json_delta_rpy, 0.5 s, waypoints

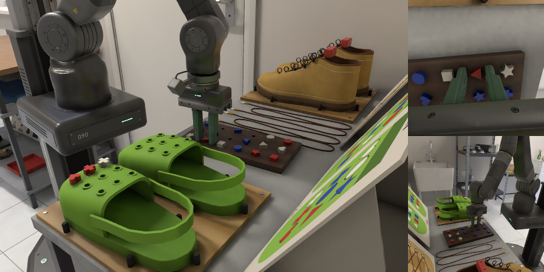R 429 108 20, 0 0 -100, -97 -22 0, 26. Camera 926 -365 365, -65 61 -45, 70 72 -4

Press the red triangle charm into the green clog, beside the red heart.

{"arm": {"position": {"x": 0.1, "y": 0.0, "z": 0.1}, "rotation": {"roll": 0.0, "pitch": -0.1, "yaw": 0.0}, "grip": 0.00}}
